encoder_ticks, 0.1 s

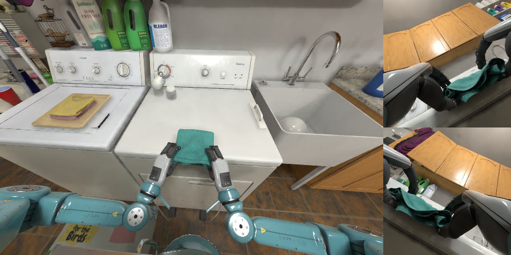R joints 32 35 -87 120 -75 -70 107, 419 -35 927, 83 34 -44, 47 0 88, 33, tips 15 21 124, 21 69 125, 5 70 126. L joints 40 45 -96 124 -75 -76 114, 418 86 928, 83 -33 -44, -47 0 -88, 33, tips 15 -20 124, 21 -69 125, 4 -69 125. Torso joints 299. Base. Camera 151 7 1356, 69 6 -72, 8 -100 0
2414,2447,1061,3418,1190,1247,3260,33,15,21,124,21,69,125,5,70,126,2506,2557,958,3464,1200,1188,3343,33,15,-20,124,21,-69,125,4,-69,125,299,0,0,2048

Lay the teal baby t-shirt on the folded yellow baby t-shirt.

2415,2447,1063,3423,1193,1247,3255,25,15,25,124,21,64,125,5,65,126,2506,2558,959,3468,1202,1189,3340,25,15,-25,124,21,-65,125,4,-64,125,299,0,0,2048
